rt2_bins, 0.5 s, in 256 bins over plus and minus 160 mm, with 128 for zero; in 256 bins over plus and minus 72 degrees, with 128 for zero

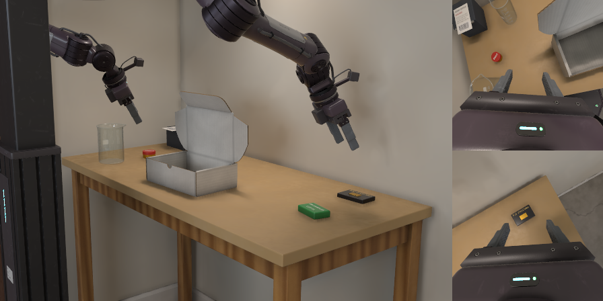R 593 -350 164, 44 -17 -88, -38 -93 0, 78. L 302 250 182, 51 7 -86, -29 -92 -25, 64. Base. Camera -511 -1349 450, 57 79 -21, 81 -59 0

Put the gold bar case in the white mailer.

0 133 123 129 128 128 127 73 125 129 126 126 129 131 107 128 128 128
